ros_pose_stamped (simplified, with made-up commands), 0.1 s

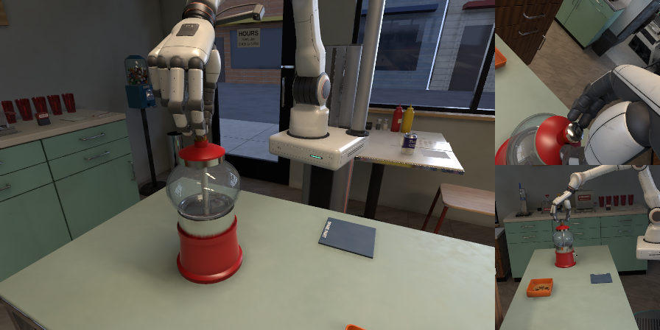R 689 99 329, 0 -1 -100, 88 48 0, 39, tips 21 36 176, 33 96 178, 9 96 177, -14 57 94, -30 56 85. Base. Camera 1019 505 450, -70 -61 -38, -65 76 -1
pose: {position: {x: 0.6886, y: 0.0987, z: 0.3292}, orientation: {x: 0.511, y: 0.859, z: -0.005, w: 0.005}}
gripper: {position: 0.0387}
thumb: {thumb_x: 0.0213, thumb_y: 0.0363, thumb_z: 0.1764}
index: {index_x: 0.0333, index_y: 0.0964, index_z: 0.1779}
middle: {middle_x: 0.0087, middle_y: 0.0964, middle_z: 0.1774}
ring: {ring_x: -0.0139, ring_y: 0.0567, ring_z: 0.0940}
little: {little_x: -0.0299, little_y: 0.0557, little_z: 0.0850}
base: {forward: 0.0000, left: 0.0000, turn_left: 0.000}

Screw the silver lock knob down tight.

pose: {position: {x: 0.6897, y: 0.0989, z: 0.3303}, orientation: {x: 0.402, y: 0.916, z: -0.002, w: 0.000}}
gripper: {position: 0.0384}
thumb: {thumb_x: 0.0211, thumb_y: 0.0369, thumb_z: 0.1764}
index: {index_x: 0.0338, index_y: 0.0962, index_z: 0.1779}
ring: {ring_x: -0.0138, ring_y: 0.0570, ring_z: 0.0940}
little: {little_x: -0.0296, little_y: 0.0559, little_z: 0.0843}
